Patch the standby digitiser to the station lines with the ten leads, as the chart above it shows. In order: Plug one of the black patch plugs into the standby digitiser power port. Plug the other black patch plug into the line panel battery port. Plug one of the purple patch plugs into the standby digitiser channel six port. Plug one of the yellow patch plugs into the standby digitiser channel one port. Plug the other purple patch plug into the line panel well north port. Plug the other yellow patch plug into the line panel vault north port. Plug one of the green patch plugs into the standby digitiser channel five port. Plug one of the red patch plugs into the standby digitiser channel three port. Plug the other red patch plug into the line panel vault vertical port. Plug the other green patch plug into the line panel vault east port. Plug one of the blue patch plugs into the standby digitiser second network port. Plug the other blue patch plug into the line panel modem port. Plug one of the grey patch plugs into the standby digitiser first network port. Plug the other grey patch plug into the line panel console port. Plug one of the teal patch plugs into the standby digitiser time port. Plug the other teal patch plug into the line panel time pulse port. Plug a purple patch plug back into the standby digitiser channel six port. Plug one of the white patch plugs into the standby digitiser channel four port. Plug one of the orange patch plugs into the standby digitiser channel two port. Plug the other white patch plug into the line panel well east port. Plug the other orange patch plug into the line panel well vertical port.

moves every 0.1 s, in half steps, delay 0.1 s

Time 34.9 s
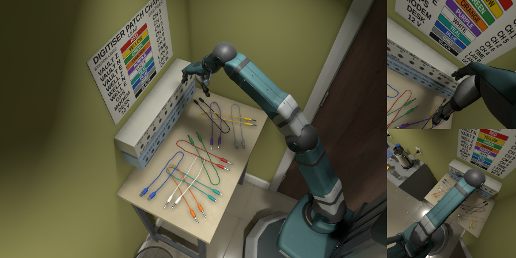C555 R496702434500600500424500566096t515488623i521606624m504606625e579693367

hold
R500496500
R500490500e500490500
R500482500e502476499
R500470500e502466499
R500462500e500462500
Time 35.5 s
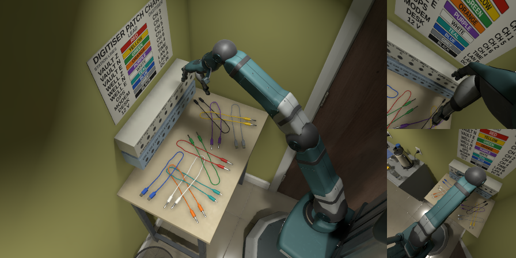C555 R496699434500600500424500566096t515488623i521606624m504606625e579691367

R500454500e497462503
R500446500e492468508
R500452500e495464505
R500462500e500460500
R500460500e500460500
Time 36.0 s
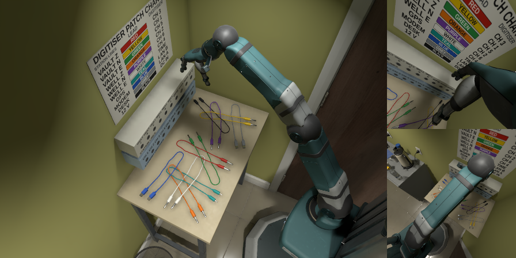C555 R496685434500600500424500566096t515488623i521606624m504606625e578679368

R500458500e499460502
R500458500e499460502
R500460500e501458498
R500460500e500458500
R500458500e499460502
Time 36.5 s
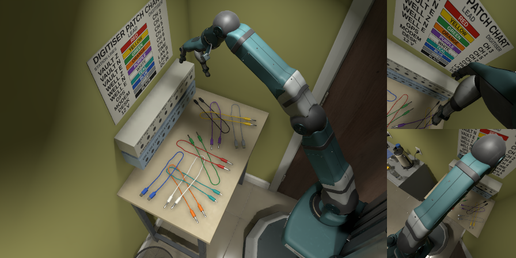C555 R496675434500600500424500565096t515488623i521606624m504606625e577670368

R500460500e500460500
R500462500e502458499
R502460501e502458499
R502460501e500460500
R500460500e498462501
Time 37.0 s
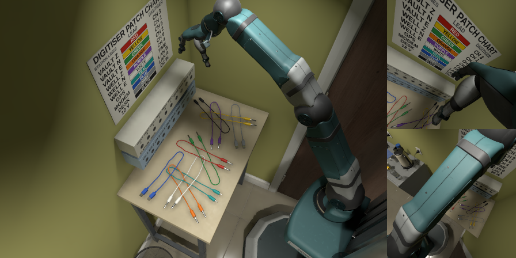C555 R496664434500600500424500566096t515488623i521606624m504606625e577659368

R500460500e500462500
R500462500e500460500
R500462500e500460500
R500460500e500460500
R500462500e501458498
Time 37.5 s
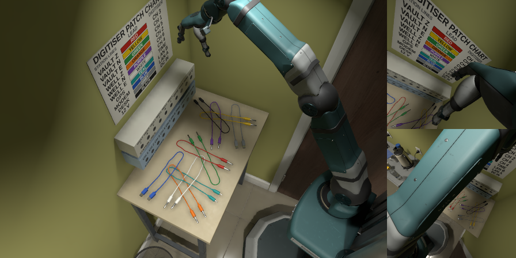C555 R496653434500600500424500566096t515488623i521606624m504606625e577648368

R500464500e502458499
R500466500e505456495
R500474500e508456494
R500486500e505472495
hold
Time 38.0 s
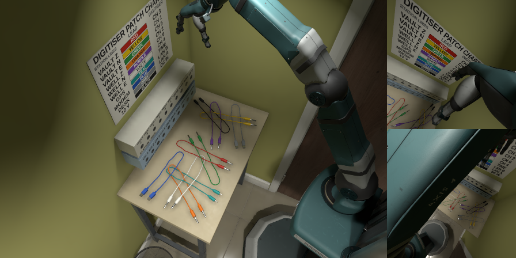C555 R496644434500600500424500566096t515488623i521606624m504606625e578636368

hold
hold
hold
R525492490
R552488483501498496500
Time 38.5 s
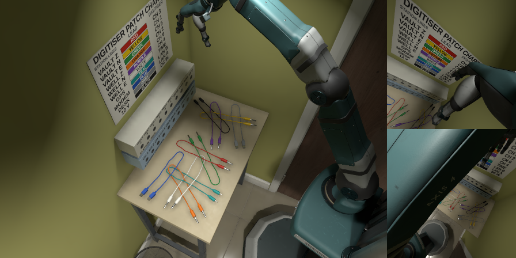C555 R496644434500600500424500566096t515488623i521606624m504606625e579635367

R586492485505492489500
R608506499509484480500
R614526521513474472500
R607538540513468466500
R584538542510472470500
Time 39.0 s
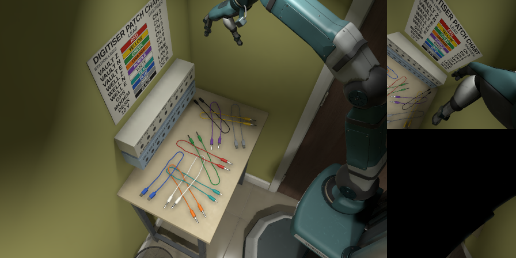C555 R522647435516598510416508554096t515488623i521606624m504606625e595625357

R557530535506480479500
R532514521503488488500
R513504507
hold
hold
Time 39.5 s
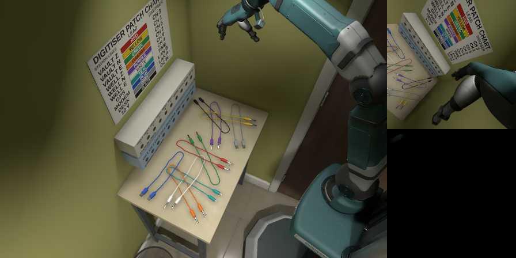C555 R533652441527595517411518543096t515488623i521606624m504606625e598624357

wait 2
Rm500499500
Ri498500500m500485500
Ri496500500m500453485
Ri495500500m501445465
Rm502457453
Ri498500500m502481463
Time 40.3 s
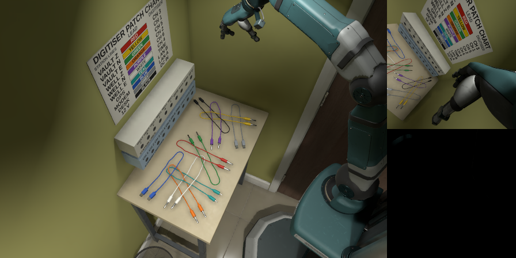C555 R533652441527595517411518543081t515488623i518606624m504563612e598624357

hold
hold
hold
R497512479501494498500t500511501i499489501
R492526452501488498500
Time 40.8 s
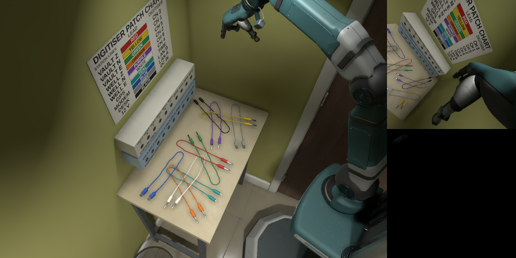C555 R533652441527595517411518543072t515488623i516605624m506544575e598624357

R487542422502480499500t500515501i500487501
R483558398505474497500t500512500i500487500
R480566387505468497500t500513500i500487500
R479566383505466497500t500513500i500488500
R477566382504466499500t500512500i500488500
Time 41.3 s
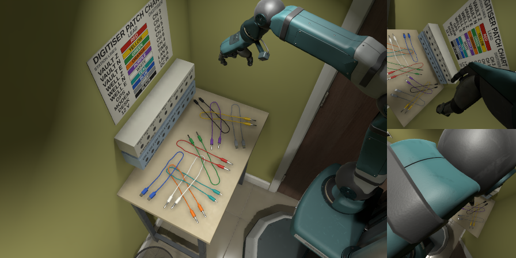C555 R530665420525593526405519524042t515507624i515585625m506544575e609620342

R478566379504464499500t500510500i500488500
R478566379505462497500t500509500i500488500
R478568379503462497500t500509500i500495500
R476568378502462499500t500508500i500495500
R476566378504460499500t500502499i500495499m500500499
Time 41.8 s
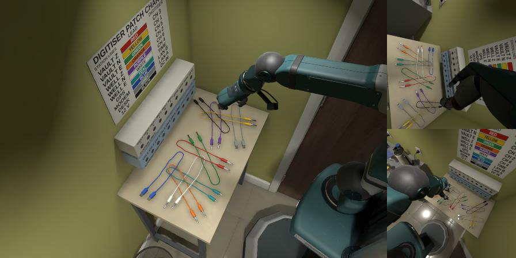C555 R525683389516591538403521491018t515522625i515568626m506543575e621620332

R478566377504456499500t500503500i500497500
R479568375504456501500t500504499i500496499
R479568375504456501500t500510498i501492498m500500497
R479568375504456501500t500501500i500498500m500500501
R481568375504456501500t500504499i500495499m500500499
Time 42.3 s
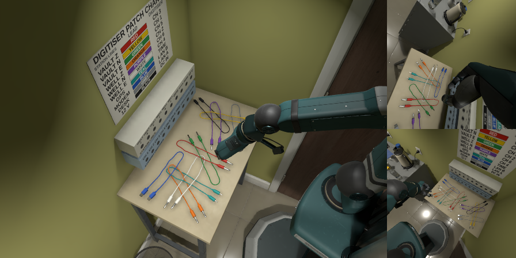C555 R520702359499588547414524455008t515530624i516563624m506543573e626620333

R481568375504456501500t500496501i499505501m500500502
R481568373503458503500
R483568374503458503500
R483568374503458503500
R483568376503460503500
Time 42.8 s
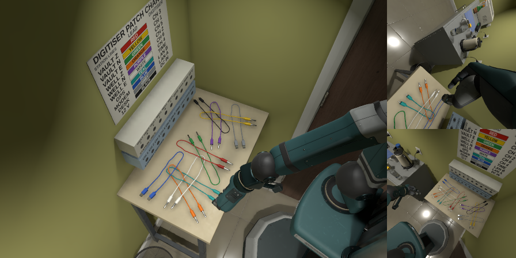C555 R514721328479585548438526426010t515529624i515564625m506543574e615619335

R485568376503460503500
R485568376503462503500
R486566379503464505500
R486564385503466505500
R489552406503474505500
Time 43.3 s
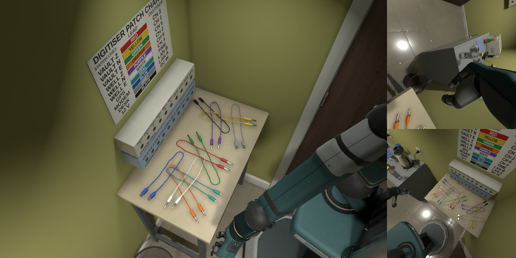C555 R509739297461582541467529410010t515529624i515565625m506543574e593623326

R493536432501484502500
R499516463499492502500
R502504484
hold
hold
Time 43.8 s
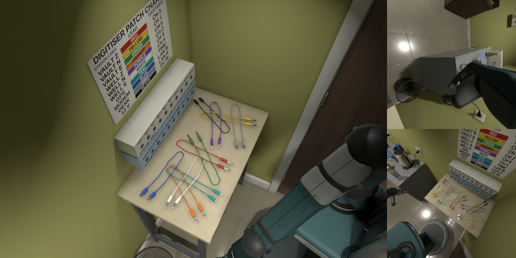C555 R507747283454581536480530407010t515529624i515565625m506543574e585627318

hold
hold
B500500498
B502500493
B504500485
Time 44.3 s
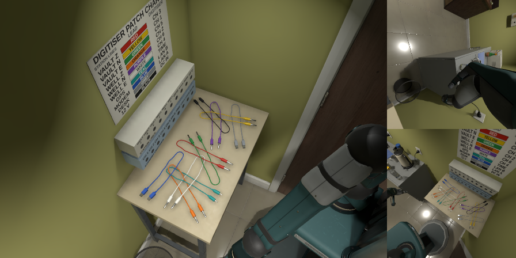C555 R507747282454581536480530407010t515529624i515565625m506543574e585627318

B505500477
R499500502 B507500470
B509500463
R499500502 B511500456
B512499450
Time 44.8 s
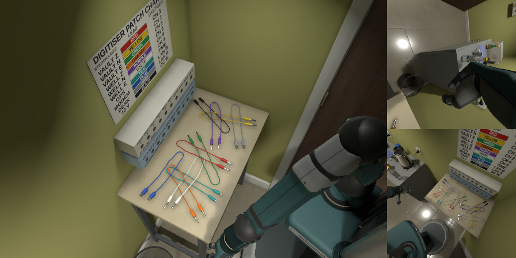C555 R501747296457581541471530409010t515529624i515565625m506543574e582627324

R499500502 B514499444
B515499439
B516499434
B517499429
B518499426
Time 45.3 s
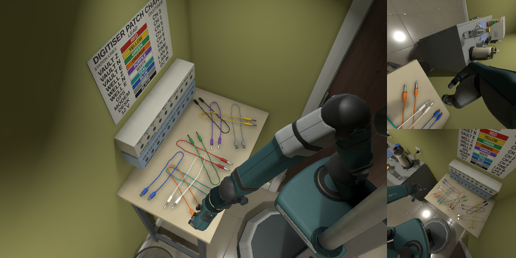C555 R492747331467581549451530418010t515529624i515565625m506543574e577627340

B519499423
B519498420
B519498418
B520498419
B520498420
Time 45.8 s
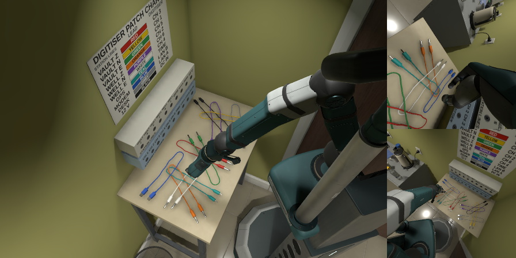C555 R493747379483581557429530436010t515529624i515565625m506543574e577627362

R501500502 B520498419
B519498421
B518498424
B518498425
B518498429
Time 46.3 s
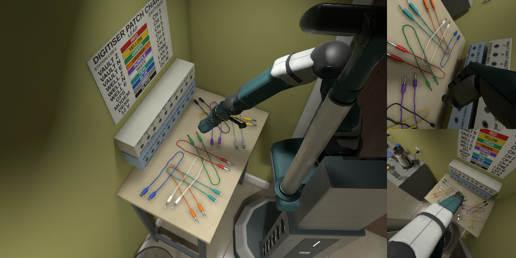C555 R509747425501581559413530461010t515529624i515565625m506543574e584627384

B517499434
B515499439
B513499441
B512499447
R500500500 B511499454
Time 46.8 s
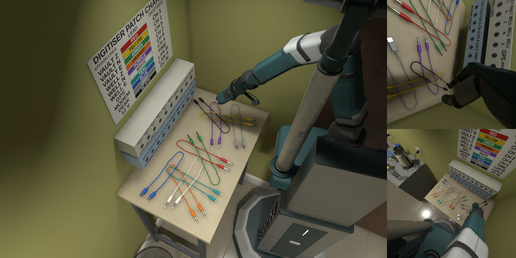C555 R532747458516581557406530484010t515529624i515565625m506543574e594627400

B510499461
R499498498 B508499468
B506499475
B504499482
R499500498 B502499489
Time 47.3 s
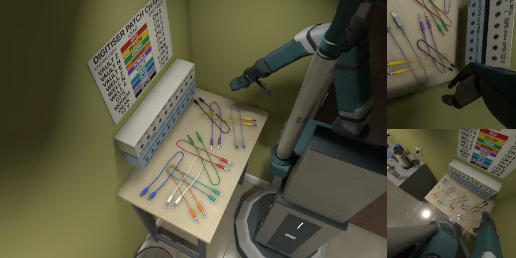C555 R548747474524581554405530497010t515529624i515565625m506543574e601627407

hold
hold
R476506496503496503500 B500500500
R450516495507490506500
R419528493510486509500
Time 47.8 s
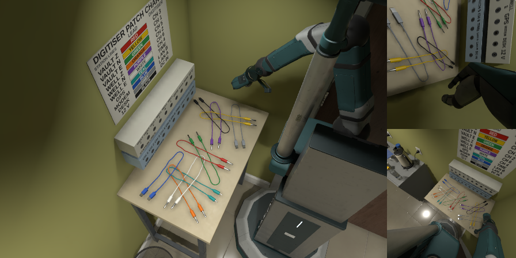C555 R548748475523581555404529498010t515529624i515565625m506543574e601628408

R393534489513482514500
R383540488514482516500
R385546489514482518500
R392554493516484519500
R402560497515488521500
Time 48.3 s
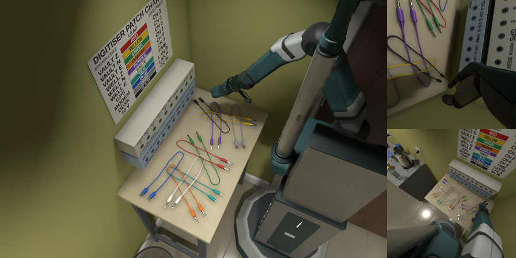C555 R520757474505575566403519486010t515529624i515565625m506543574e585638415

R416568505517492523500
R431572511517494523500
R452562510513496520500
R469544507509498515500
R485522502506498508500
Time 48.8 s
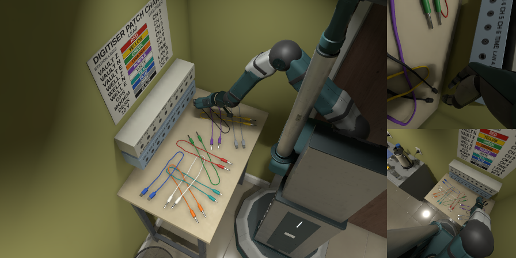C555 R499775477487565575402503481010t515529624i515565625m506543574e567658422

hold
hold
hold
R495508517500502500500
R491518535500504500500
